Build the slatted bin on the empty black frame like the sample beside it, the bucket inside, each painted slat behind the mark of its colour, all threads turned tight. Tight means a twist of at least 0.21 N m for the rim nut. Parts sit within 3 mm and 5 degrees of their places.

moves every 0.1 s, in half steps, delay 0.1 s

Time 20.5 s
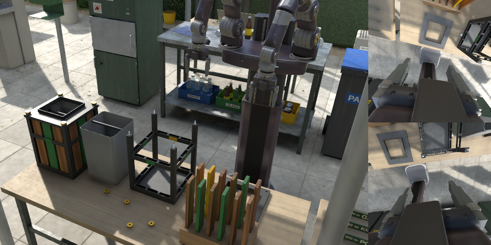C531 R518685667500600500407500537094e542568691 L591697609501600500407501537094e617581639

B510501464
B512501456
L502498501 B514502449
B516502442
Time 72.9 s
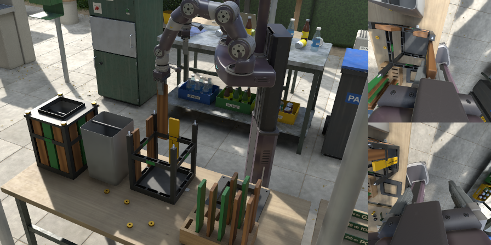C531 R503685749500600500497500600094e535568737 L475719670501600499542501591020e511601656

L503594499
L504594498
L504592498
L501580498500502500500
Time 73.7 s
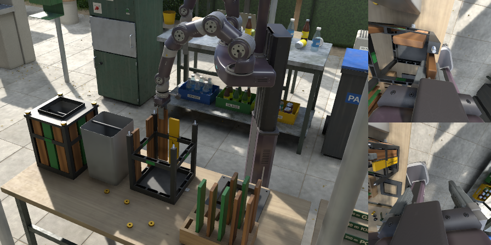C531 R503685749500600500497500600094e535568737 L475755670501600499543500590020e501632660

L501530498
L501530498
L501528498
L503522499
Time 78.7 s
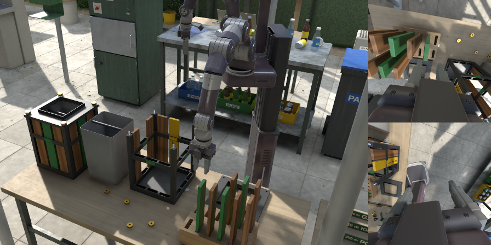C531 R503685749500600500497500600094e535568737 L524739537501600501410500544038e538621569

L503574488
L503580495497500501500
L503578499
L501564503
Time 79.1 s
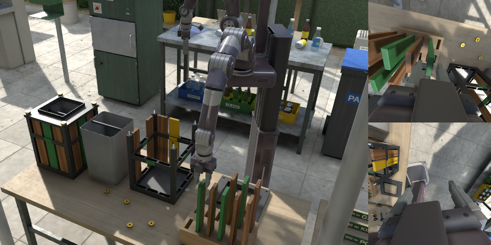C531 R503685749500600500497500600094e535568737 L526754533501600501409501542038e538636565

L501542503
L501522503
hold
hold
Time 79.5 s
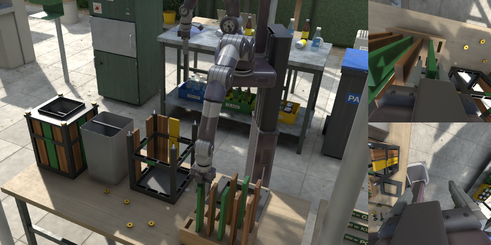C531 R503685749500600500497500600094e535568737 L526764534501600501409501542038e538646565

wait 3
L501498503
hold
hold
L501496503500500500463
hold
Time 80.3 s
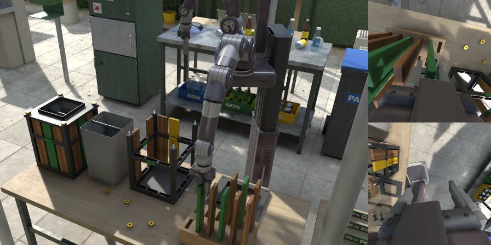C531 R503685749500600500497500600094e535568737 L525765534501600500409501542038e538646565

hold
hold
hold
L501484503
L501468503
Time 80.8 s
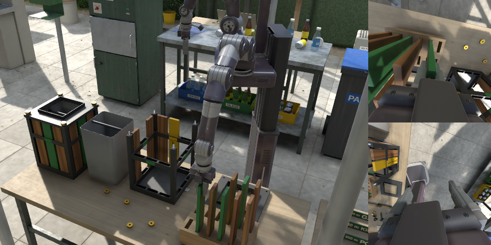C531 R503685749500600500497500600094e535568737 L525764534501600501409501542020e538646565

L502444501
L502426504
L502416501
L501412503
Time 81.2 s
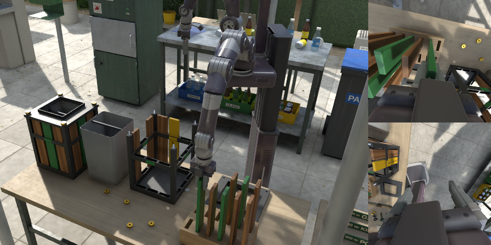C531 R503685749500600500497500600094e535568737 L525754534501600500409501542020e538635565

L502404504
L501396506
L500392514
L499392526
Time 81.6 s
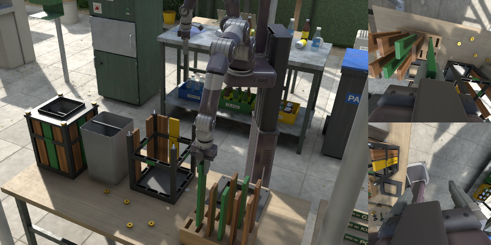C531 R503685749500600500497500600094e535568737 L525734534501600500409501542020e539617569

L498400539e510416550
L493406553e510422560
L492418572500500500500
L491430585
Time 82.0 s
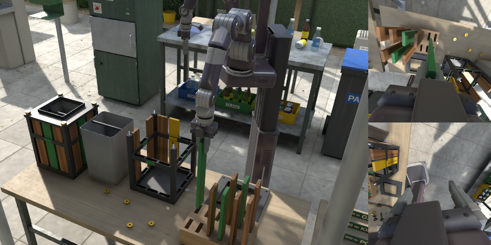C531 R503685749500600500497500600094e535568737 L524712542501600500409501542020e541598579

L488448596
L488464600
L489478606
L487486609
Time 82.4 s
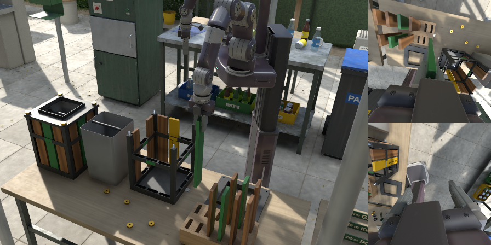C531 R503685749500600500497500600094e535568737 L521701561501600499409501542020e542585595

L487494609
L487498609
L480498609
L467498603
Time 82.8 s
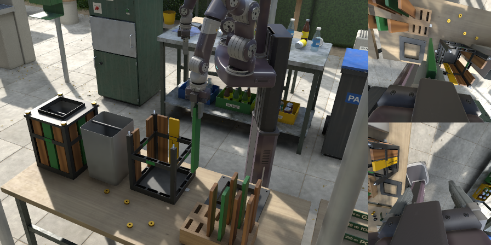C531 R503685749500600500497500600094e535568737 L518699584501600499409502542020e541580608

L451500595
L434502583
L421504575
L415504568
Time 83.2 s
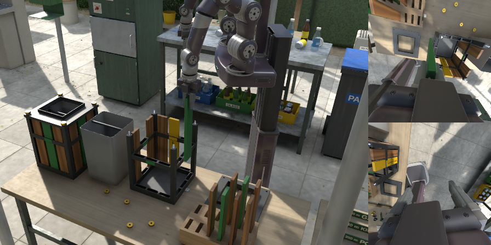C531 R503685749500600500497500600094e535568737 L508700605502600499409502542020e535580618

L415504566
L414502567
L414502567
L414502567
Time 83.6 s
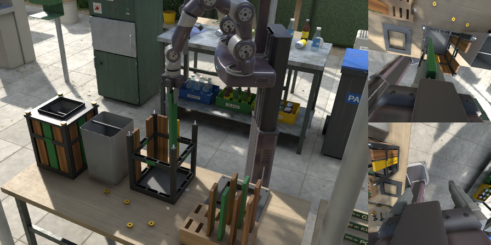C531 R503685749500600500497500600094e535568737 L489701619502600499409503542020e524584626

L415502566
L415502566
L415502566
L416504564
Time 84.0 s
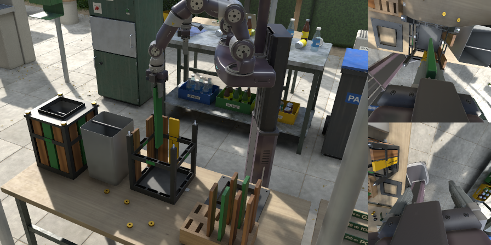C531 R503685749500600500497500600094e535568737 L470702633502600498409503542020e513591633

L426502556
L440500546
L459500533
L478500519
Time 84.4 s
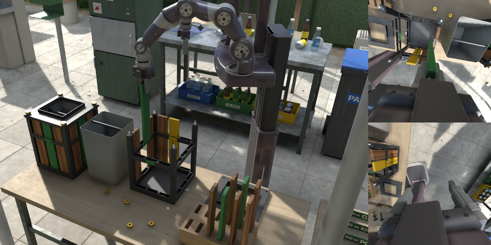C531 R503685749500600500497500600094e535568737 L454703645502600498409503542020e505599640

L490498508
hold
hold
hold
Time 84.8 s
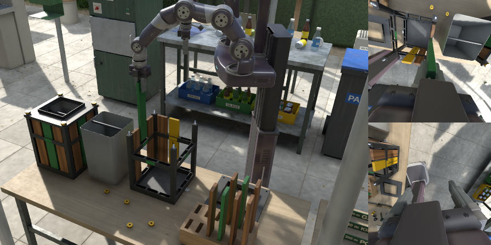C531 R503685749500600500497500600094e535568737 L450704648501600498409502542020e503601641

hold
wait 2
L502498497
hold
L504496498
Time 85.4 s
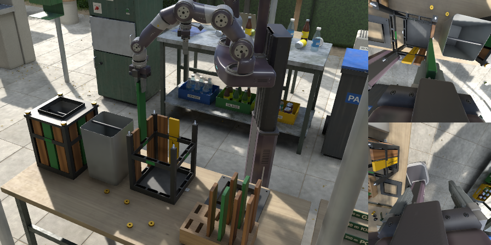C531 R503685749500600500497500600094e535568737 L450704648501600499409502542020e503601641

hold
L503498499
L503506499
L503514502502500501500
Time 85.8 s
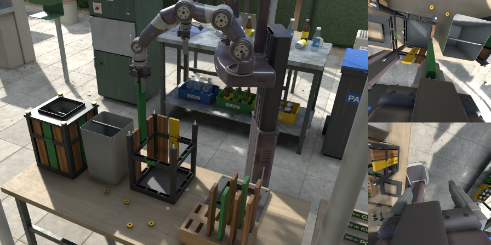C531 R503685749500600500497500600094e535568737 L450704648501600499409502542020e503601641

L504522501
L504530498
L501544498
L503558499
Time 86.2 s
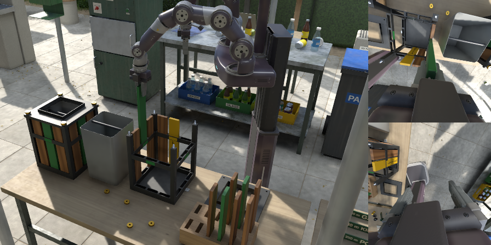C531 R503685749500600500497500600094e535568737 L450711648501600499409501542020e501604641

L503576499
L503594499
L504604498
L503602499
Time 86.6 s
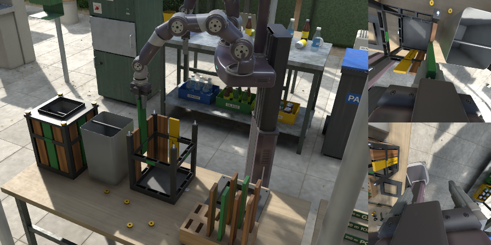C531 R503685749500600500497500600094e535568737 L451729648501600499409501542020e497617642

L503600499
L503590499
L504568498
L503550499
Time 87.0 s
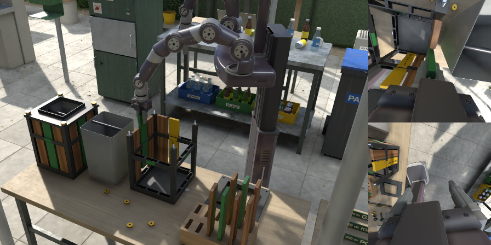C531 R503685749500600500497500600094e536568737 L451751648501600499409501542021e493636643

L503538499
L503534499
L501532498
L503532499
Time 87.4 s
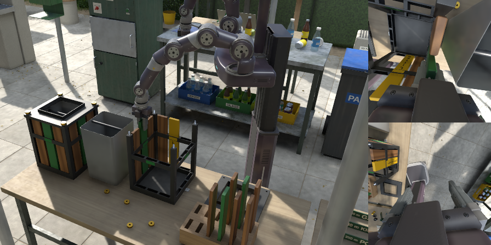C531 R503685749500600500497500600094e535568737 L451760648501600499409501542020e493646643

L503526499
L501518498
L503510499
hold
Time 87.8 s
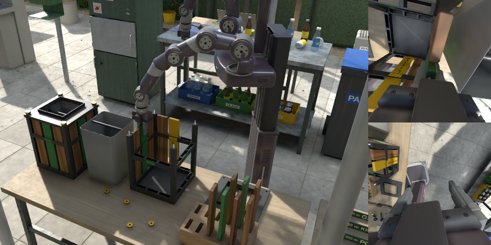C531 R503685749500600500497500600094e535568737 L451766648501600499409501542021e493653642

hold
hold
L503502499500500500517
hold
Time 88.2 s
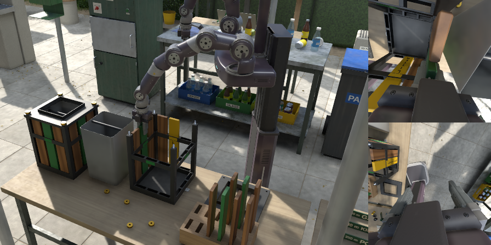C531 R503685749500600500497500600094e535568737 L451766648501600499409501542020e493653643

hold
L501498498
L501494498
L503484499
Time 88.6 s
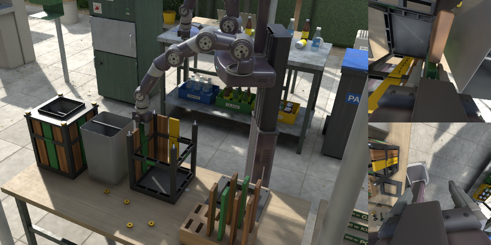C531 R503685749500600500497500600094e535568737 L451766648501600499409501542037e493653643

L503468499
L504440498
L505416496
L511406491
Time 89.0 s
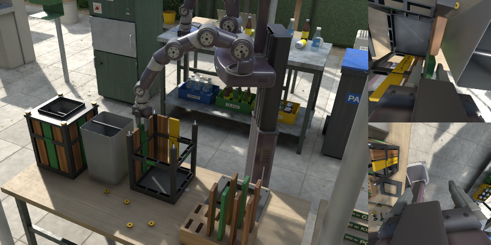C531 R503685749500600500497500600094e535568737 L451756648500600499409500542037e493645643

L522408481500500500500
L542424463
L560446446501500498500
L571472434
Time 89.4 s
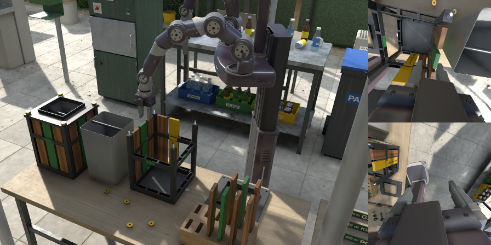C531 R503685749500600500497500600094e535568737 L457739642499600500409499542037e495625640

L579488425
L584496422
L583498423
L582500425
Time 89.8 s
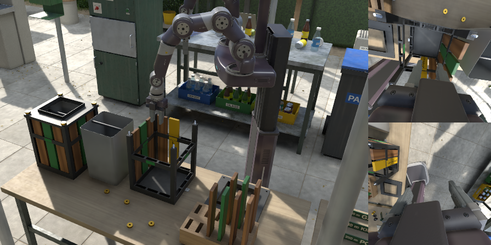C531 R503685749500600500497500600094e535568737 L473736627500600501409499542037e501615630

L585500424
L585498424
L586498423498500499500
L583500423
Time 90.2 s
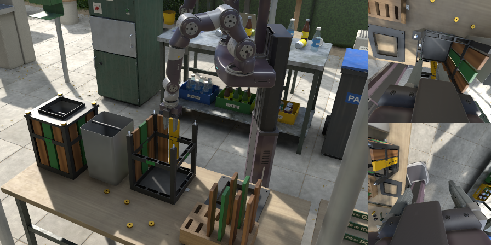C531 R503685749500600500497500600094e535568737 L491736610500600501409499542037e507611617

L582500425
L585500424
L585500424498500499500
L586500425e559498434
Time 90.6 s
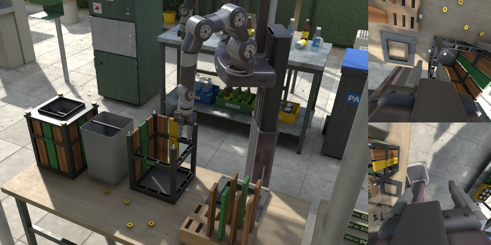C531 R503685749500600500497500600094e535568737 L508736594500600501409499542037e518610603

Re500498500 L587498424e567500437
L585498424e569500438
L585498424e569502440
L585500424e572504447
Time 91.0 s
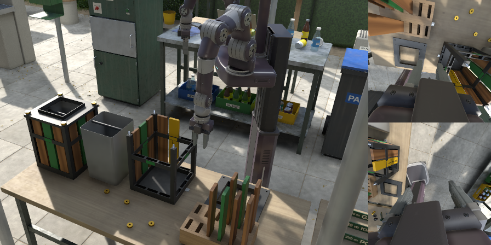C531 R503685749500600500497500600094e535568737 L525736578500600501409500542037e531609589

Re503502499 L586498423e573504453
L586498425
L586500425
L581504429499500497500
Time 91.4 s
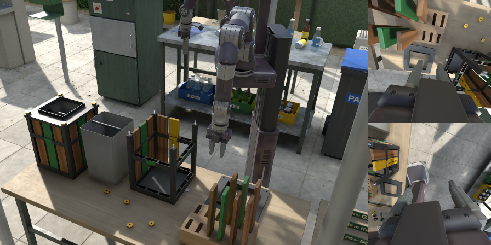C531 R503685749500600500497500600094e535568737 L543736562499600501409498542037e547610579

L577510432
L563530446
L545552462
L523572480
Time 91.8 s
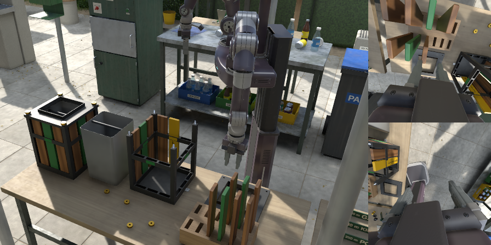C531 R503685749500600500497500600094e535568737 L557741548499600501409499542037e559615572

L510582492
L503582499
L502572501
L501552503
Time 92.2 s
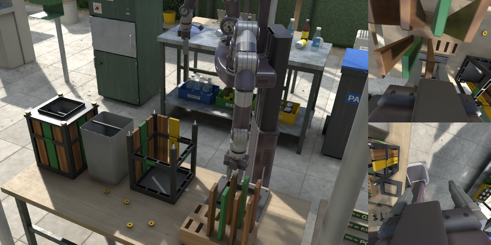C531 R503685749500600500497500600094e535568737 L559758546500600502409499542037e561632567

L501530503
L502514501
hold
hold
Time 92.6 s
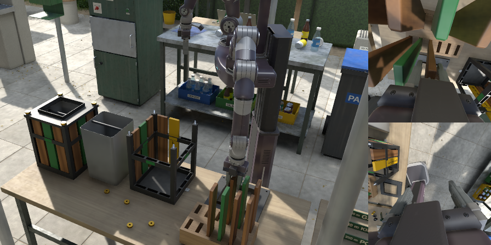C531 R503685749500600500497500600094e535568737 L560764546500600501409499542037e561640566

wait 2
L499498502
L498498503
L499498504
hold
